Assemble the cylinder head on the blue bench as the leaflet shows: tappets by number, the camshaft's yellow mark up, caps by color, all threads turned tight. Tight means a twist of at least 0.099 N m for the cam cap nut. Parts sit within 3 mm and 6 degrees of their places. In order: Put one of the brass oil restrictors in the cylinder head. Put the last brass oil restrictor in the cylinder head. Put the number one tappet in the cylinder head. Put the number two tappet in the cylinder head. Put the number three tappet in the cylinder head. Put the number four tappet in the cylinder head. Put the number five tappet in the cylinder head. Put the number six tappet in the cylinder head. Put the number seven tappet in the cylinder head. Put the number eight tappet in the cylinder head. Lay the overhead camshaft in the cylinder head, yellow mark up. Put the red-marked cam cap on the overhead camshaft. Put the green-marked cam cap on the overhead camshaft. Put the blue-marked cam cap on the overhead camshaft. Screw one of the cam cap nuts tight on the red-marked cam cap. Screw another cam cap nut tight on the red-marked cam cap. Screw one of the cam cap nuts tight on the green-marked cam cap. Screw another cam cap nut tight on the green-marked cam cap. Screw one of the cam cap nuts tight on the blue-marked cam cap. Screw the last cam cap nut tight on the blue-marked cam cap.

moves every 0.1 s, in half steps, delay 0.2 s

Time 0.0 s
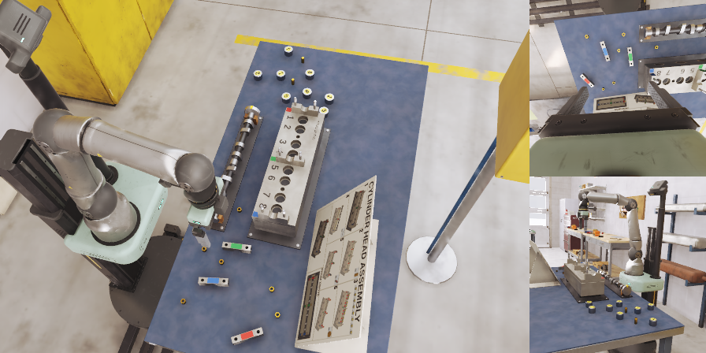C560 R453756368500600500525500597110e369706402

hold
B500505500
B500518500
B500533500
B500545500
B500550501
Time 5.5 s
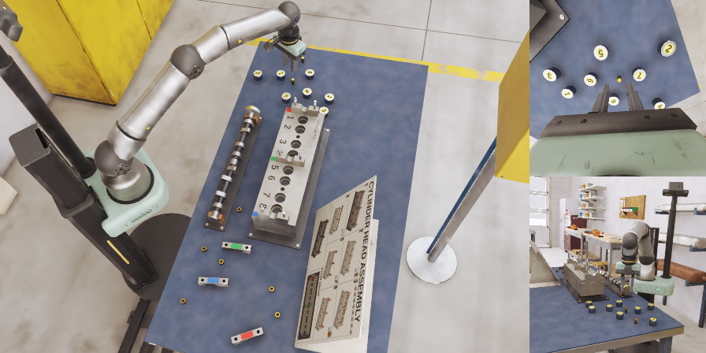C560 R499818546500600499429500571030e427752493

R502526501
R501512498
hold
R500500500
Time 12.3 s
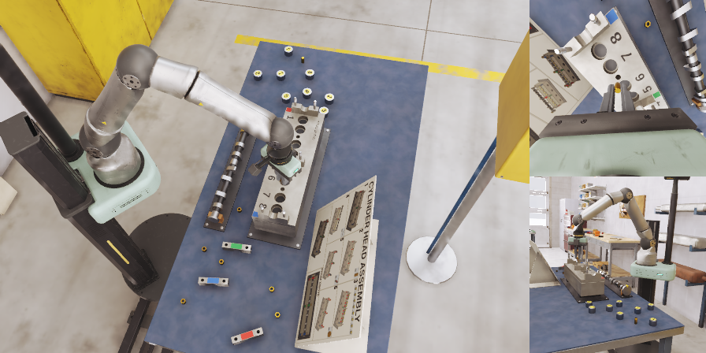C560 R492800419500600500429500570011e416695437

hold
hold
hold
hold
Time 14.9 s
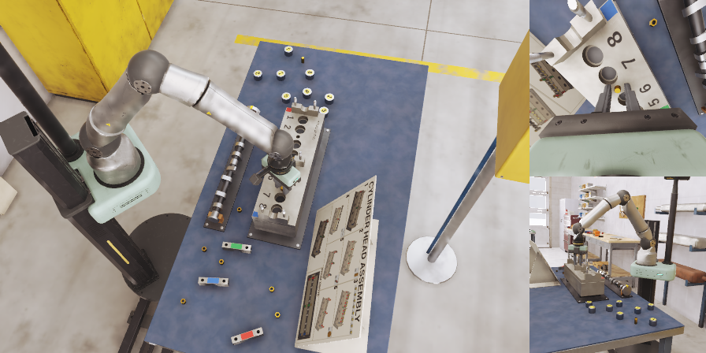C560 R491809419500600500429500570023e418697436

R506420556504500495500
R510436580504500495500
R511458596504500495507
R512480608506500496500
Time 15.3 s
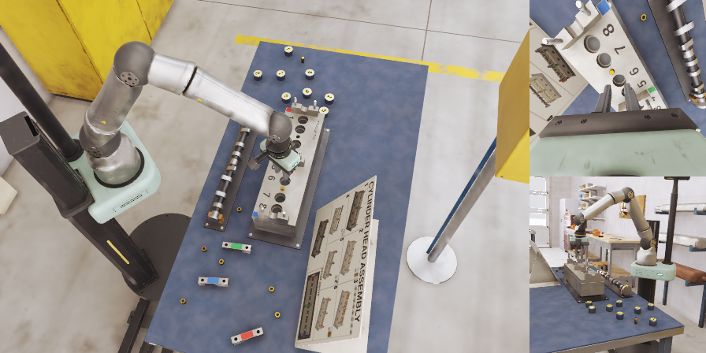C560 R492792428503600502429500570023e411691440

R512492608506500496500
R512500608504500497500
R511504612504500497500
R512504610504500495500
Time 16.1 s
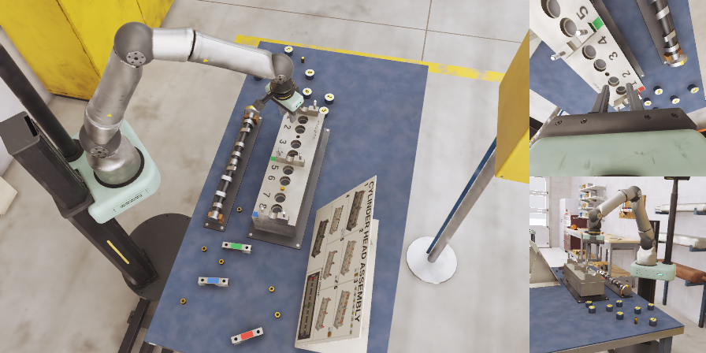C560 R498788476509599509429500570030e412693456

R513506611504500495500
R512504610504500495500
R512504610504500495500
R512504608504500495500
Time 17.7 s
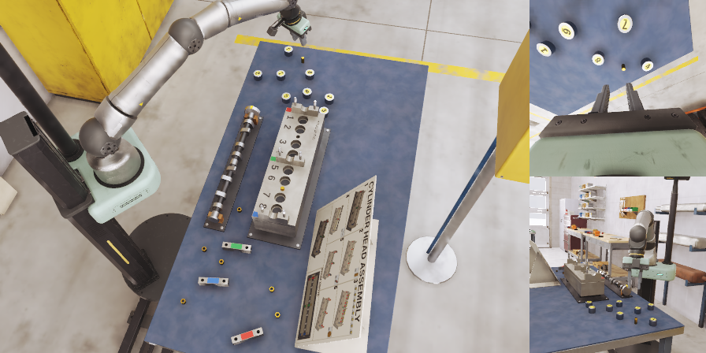C560 R508807569519596519429500570030e429738501

R506564512
R502544505
R499528502
R500512500
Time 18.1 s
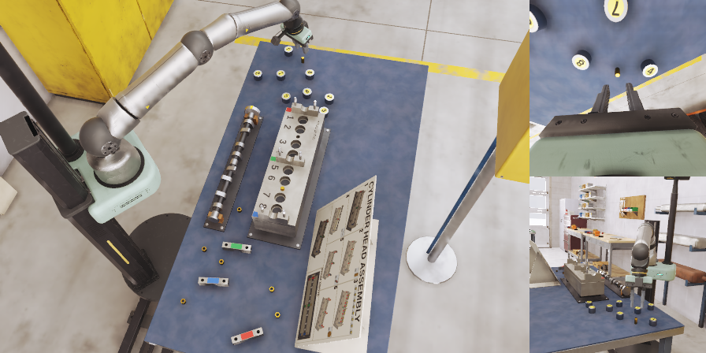C560 R510823573519596519429500570030e431749505

R500504500
hold
hold
hold
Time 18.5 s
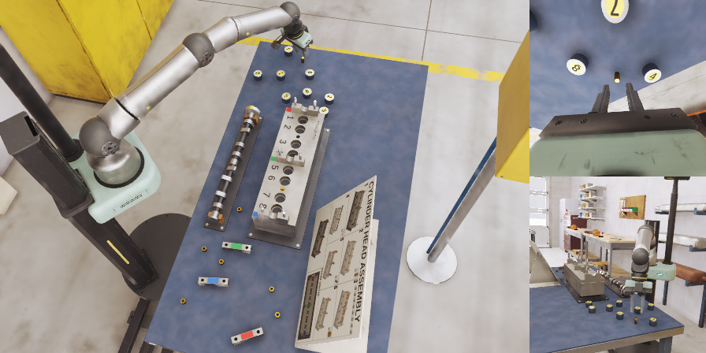C560 R510826574519596519428500570030e431750505

R501520498
R503540499
R502540501
R502524501
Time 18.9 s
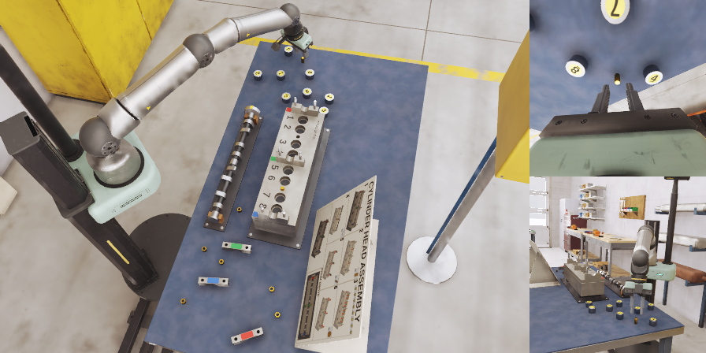C560 R510831573519596519428500570030e432752505

R500510500
hold
hold
R500498500500500500470
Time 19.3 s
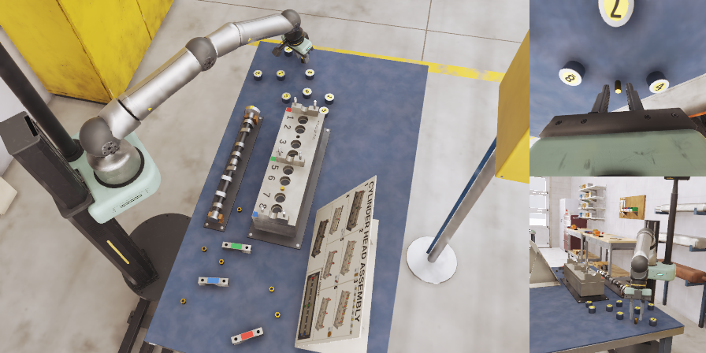C560 R510834574519596519428500570030e432754505

R500500500
hold
hold
hold
hold
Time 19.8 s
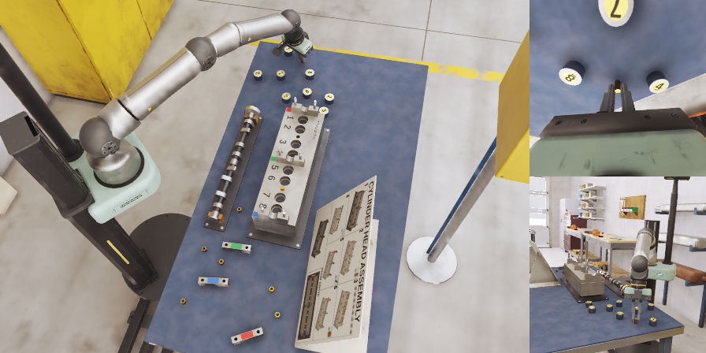C560 R510834574519596519428500570011e432754505

R498472499
R497440496
R498416486
R499408475
R496406458
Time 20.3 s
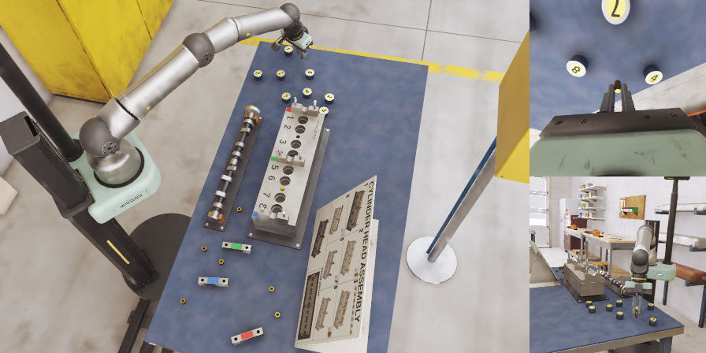C560 R510822572520596520428500570011e431746504

R494412444
R496424429
R494434420
R494446411
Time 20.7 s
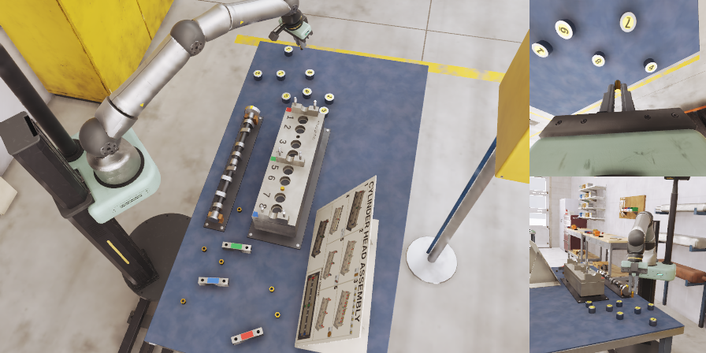C560 R509803560520596520429500570011e427726495

R494456406
R496466403
R495472400
R496478398
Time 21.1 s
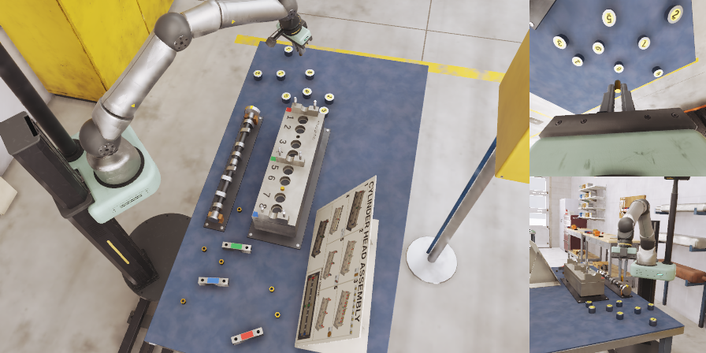C560 R507793540520596520428500570011e423710481

R497482396
R495484395
R494482397
R496482398
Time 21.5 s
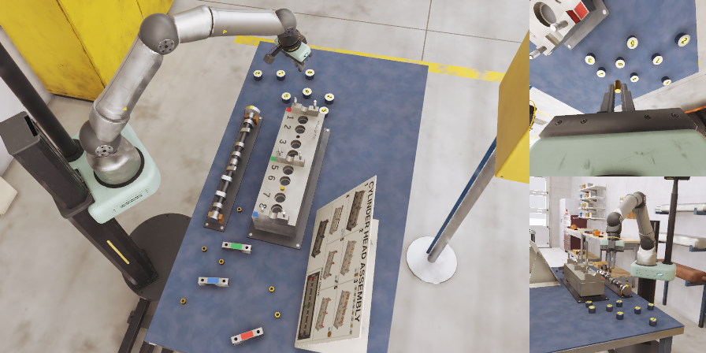C560 R506789517520596520429500570011e418700468

R496482398
R494484397
R495490395
R495502395
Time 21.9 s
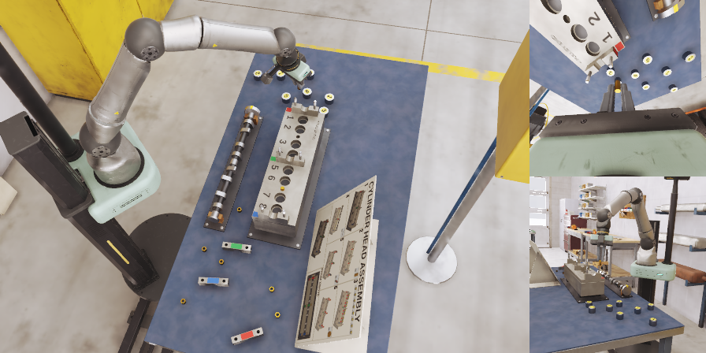C560 R505785494520596520428500570011e414694457

R497516401
R496538416
R498556435
R499562462
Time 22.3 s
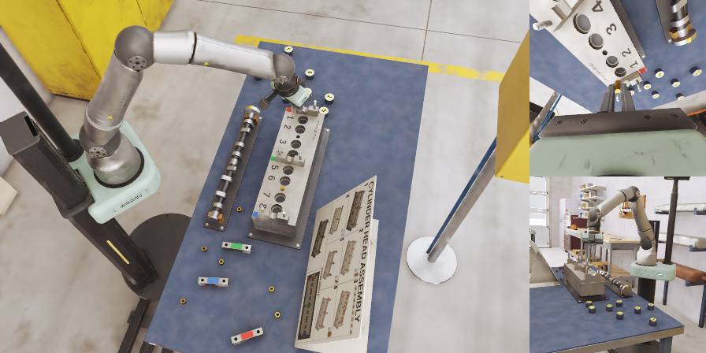C560 R504788472519596520428500570011e412692448

R500556482
R500540496
R498526499
R500512500
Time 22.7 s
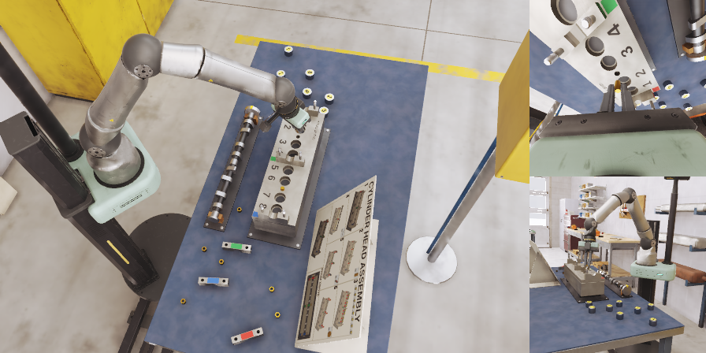C560 R504800467519596520428500570011e417696446

hold
hold
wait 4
R498508499498500499500
R496516498
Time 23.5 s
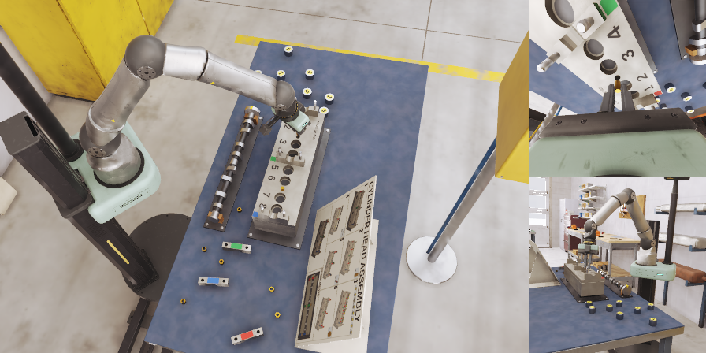C560 R504802467519596519428500570011e417696446

R498516499
R500514500
R500518500
R500520500
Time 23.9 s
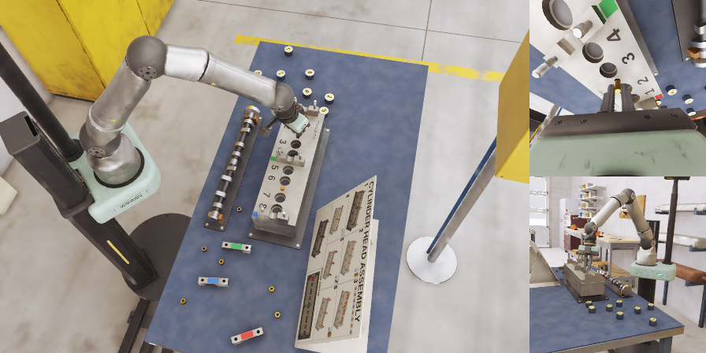C560 R504805466520596519428501570011e419697446

R500516500
R500512500
hold
hold
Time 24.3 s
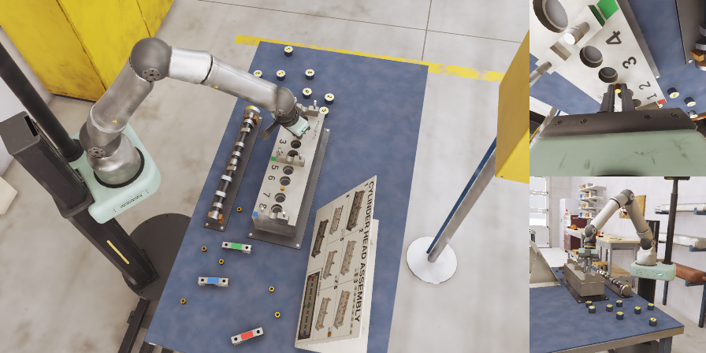C560 R504808467520596519428501570011e420698446

hold
R500502500499500502512
hold
hold
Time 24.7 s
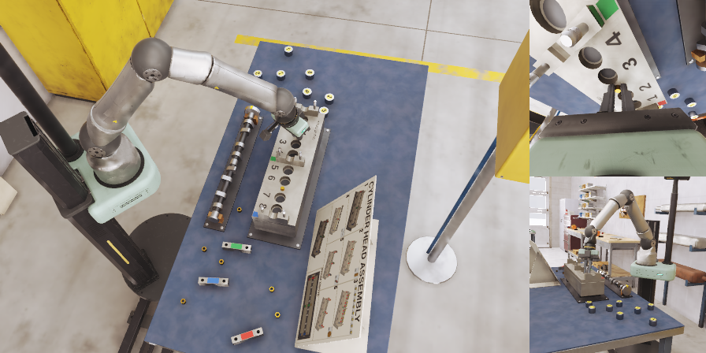C560 R504809467520596519428501570015e420698446

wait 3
R501470503
R503438508
R512422526497500501500
R523422549496500505500
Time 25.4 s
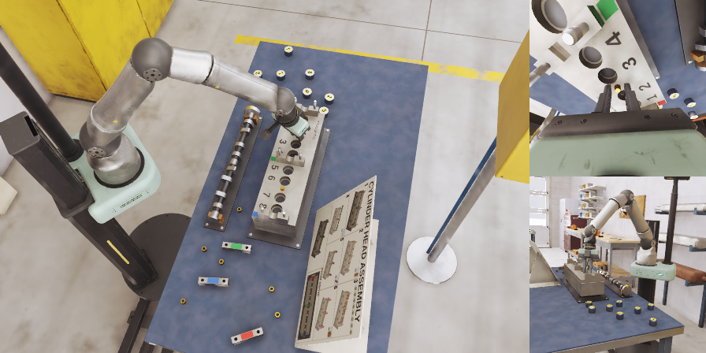C560 R504805467519596518429501570023e418696447

R534440572496500505500
R541464586496500505528
R545486595496500505500
R546500598496500503500
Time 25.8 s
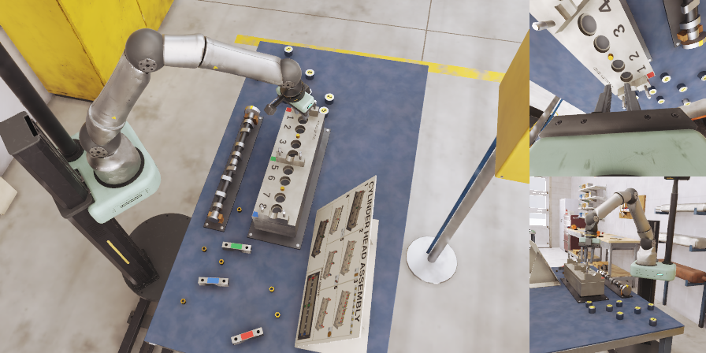C560 R509790479516597516428501570023e420698455

R544512597496500503500
R545520595
R545534591498500504500
R542548584498500504500
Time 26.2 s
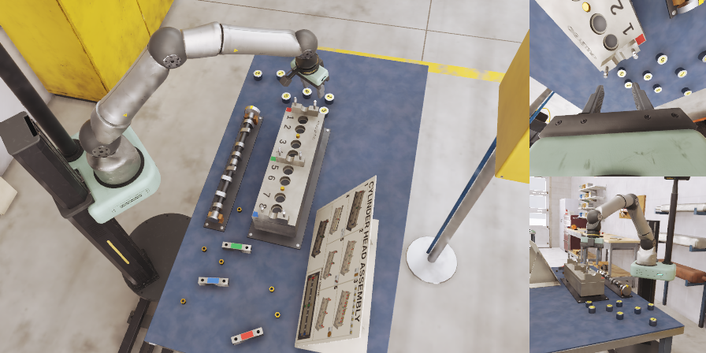C560 R520790501513598513428501570051e430711467

R538568574497500501500
R532578562
R528586544500500500500
R521590530
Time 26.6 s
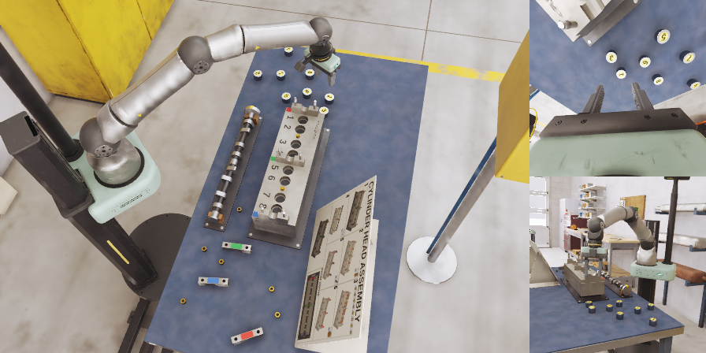C560 R528802519511599510428501570051e441733478

R514580518
R509564509
R505544503
R500528500
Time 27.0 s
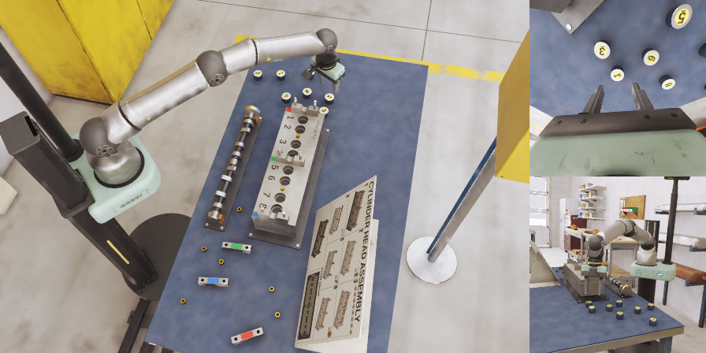C560 R532821525511599510428500570051e445748482

R500510500
hold
R500500500
hold
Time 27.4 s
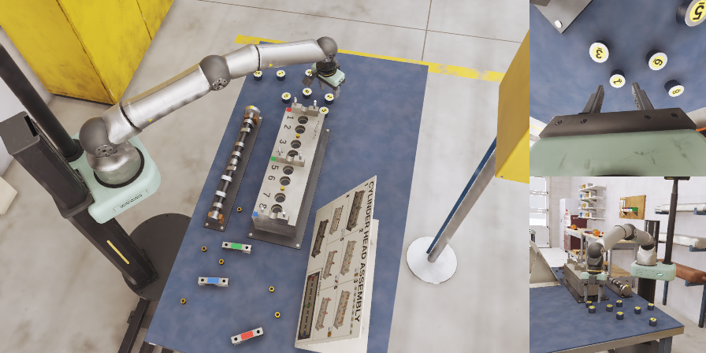C560 R533826525511599511428500570051e445750482

hold
R500522500
R500542500
R500542500
R500524500
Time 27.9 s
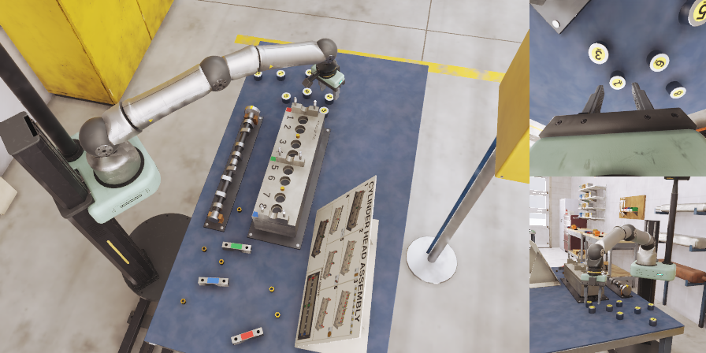C560 R533831525511599511428500570051e446752482

R500512500
hold
hold
R500498500500500500460
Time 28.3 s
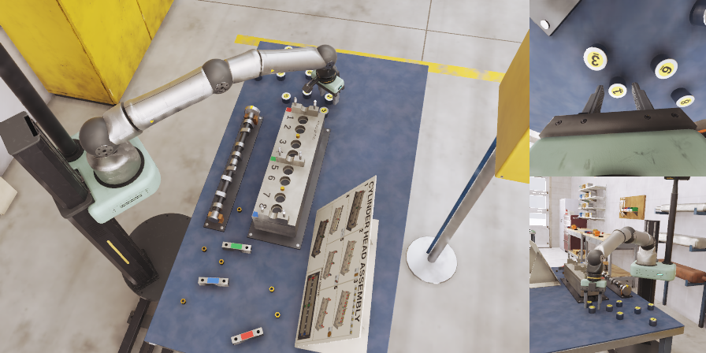C560 R533834525511599511428500570051e446754482

R501500498500500500460
R500500500500500500463
R500500500
hold
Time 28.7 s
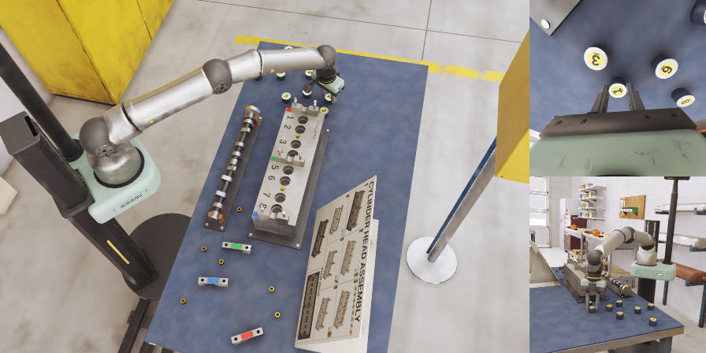C560 R533834525511599511428500570032e446754482

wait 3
R498472499500498500500
R496442498500494500500
R492414494500488500500
R488402492500482500500
R486394487500480500500
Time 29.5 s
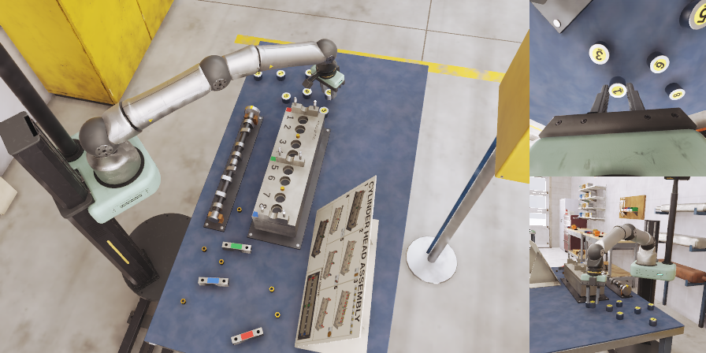C560 R532823524511599511425500566032e445747481

R483396481499478502500
R479400474499476502500
R474404466500476500500
R468410451500480500500
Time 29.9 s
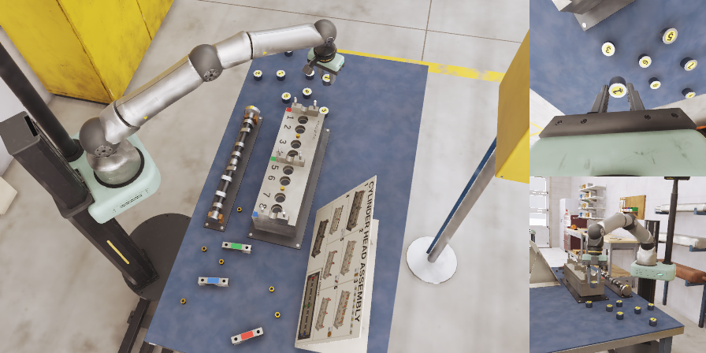C560 R528800520508599513415500552032e441732476

R463424438499482502500
R459448425499482502500
R454472411500482500500
R452498406500480500500
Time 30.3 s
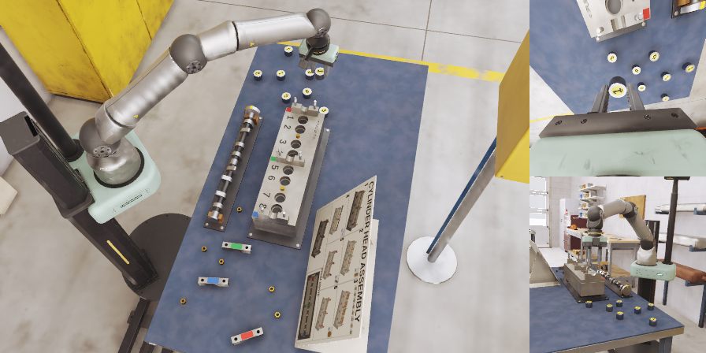C560 R521784509507599514409501541032e435718469

R454520411499480502500
R464548427499486502500
R474566448499492502500
R483568470
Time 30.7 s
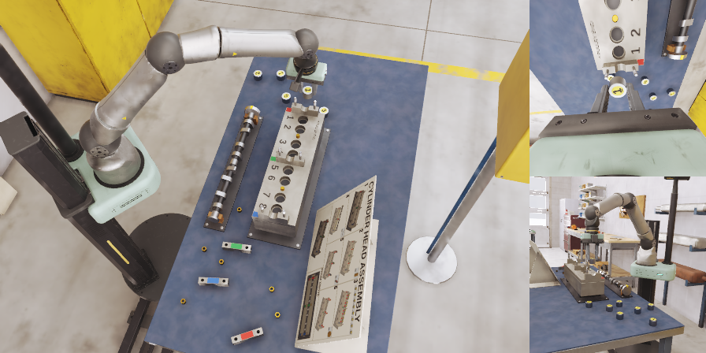C560 R510788488504599514404501526032e425703455

R494560486500500500500
R498542495
R501526498
R500512500
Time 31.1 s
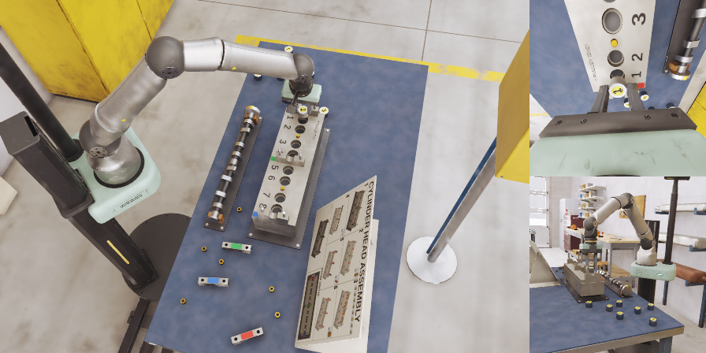C560 R508801483504599514403500525032e427704453

hold
hold
hold
hold
hold
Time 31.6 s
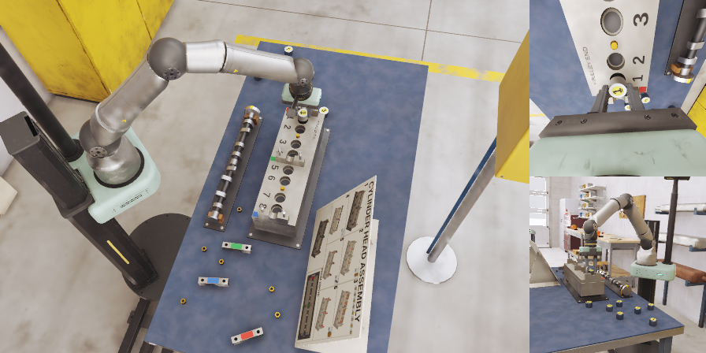C560 R508802483504599514403500525032e427705453

hold
R500508500
R500516500
R500516500
R500514500
R500518500
R500520500
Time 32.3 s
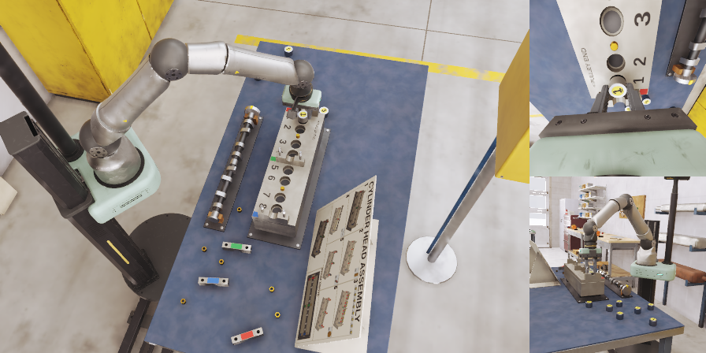C560 R508805483504599514403500525032e428706453

R500516500
R500510500
R500506500
hold
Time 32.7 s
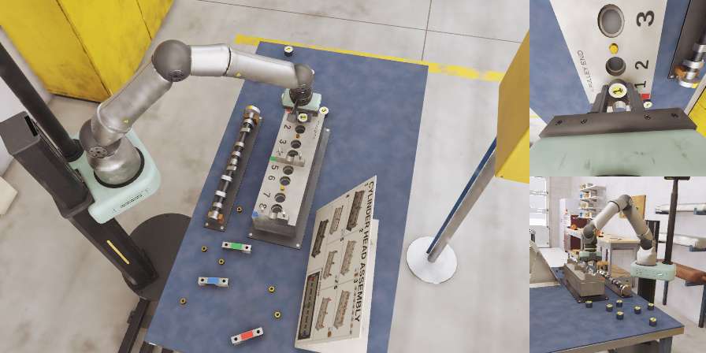C560 R508809483504599514403500525032e430707453

hold
R500502500500500500511
hold
hold
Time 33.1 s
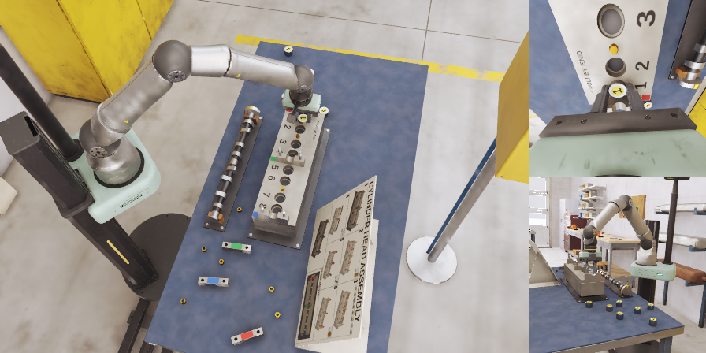C560 R508809483504599515403500525043e430707453

hold
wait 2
R500472500
R500442500
R498418504498500499500
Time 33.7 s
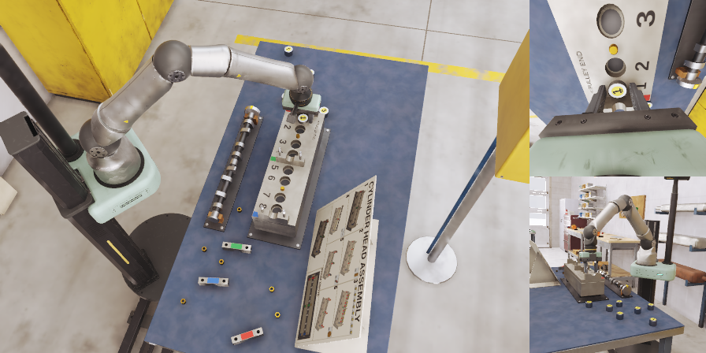C560 R508807483504599514403500525043e429707453

R494414513497500501500
R482430533496500503500
R468456553495500502509
R460490569493500501500
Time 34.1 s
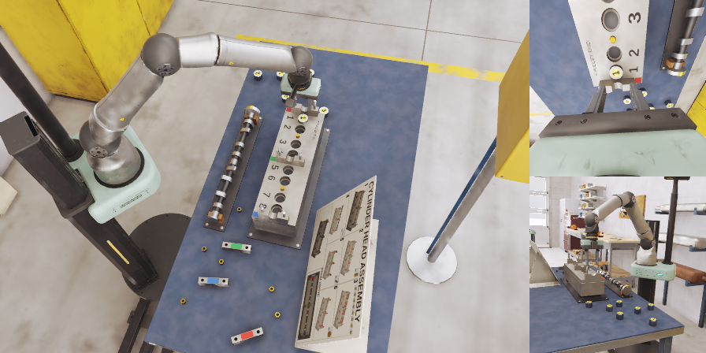C560 R506790487503599513403500525043e423701454

R455516580495500502500
R455532585495500502500
R455540580
R453544579497500501500
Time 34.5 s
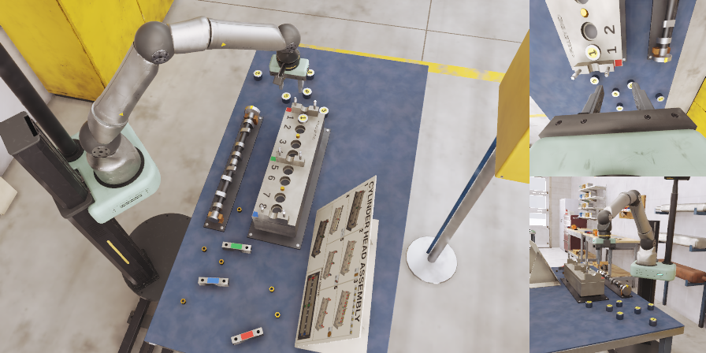C560 R497791504503600508403500525052e419699463

R456544579496500503500
R457544581495500502500
R457544581
R455544580497500501500
